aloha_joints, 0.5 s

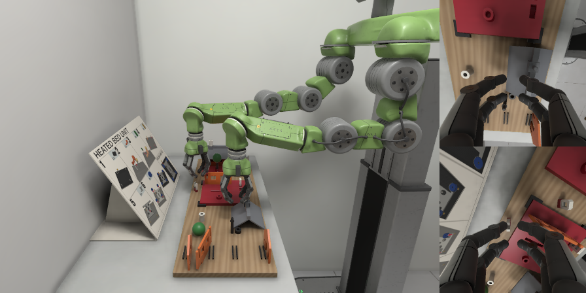R joints -12 46 29 15 144 111 -51, 668 -73 103, 0 -1 -100, -89 -46 1, 16, tips 18 -16 147, 18 16 146, -18 15 146, -18 -15 146. L joints -6 -13 89 25 45 -125 51, 522 151 111, 0 -1 -100, -100 -2 0, 21, tips 18 18 147, 18 -18 147, -18 -18 147, -18 19 146. Torso joints 803. Base. Camera 596 978 582, -2 -94 -33, -100 2 -1
[-0.102, -0.228, 1.546, 0.445, 0.777, -2.189, 0.896, 0.16, 0.018, 0.018, 0.147, 0.018, -0.018, 0.147, -0.018, -0.018, 0.147, -0.018, 0.019, 0.146, -0.213, 0.812, 0.505, 0.268, 2.508, 1.933, -0.891, 0.13, 0.018, -0.016, 0.147, 0.018, 0.016, 0.146, -0.018, 0.015, 0.146, -0.018, -0.015, 0.146, 0.803, 0.000, 0.000, 0.000]

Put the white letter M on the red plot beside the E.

[0.101, -0.123, 1.434, 0.432, 0.748, -2.158, 0.690, 0.16, 0.018, 0.018, 0.147, 0.018, -0.018, 0.147, -0.018, -0.018, 0.147, -0.018, 0.019, 0.146, -0.247, 0.885, 0.351, 0.282, 2.560, 1.835, -0.808, 0.13, 0.018, -0.016, 0.146, 0.018, 0.016, 0.146, -0.018, 0.016, 0.146, -0.018, -0.016, 0.146, 0.803, 0.000, 0.000, 0.000]
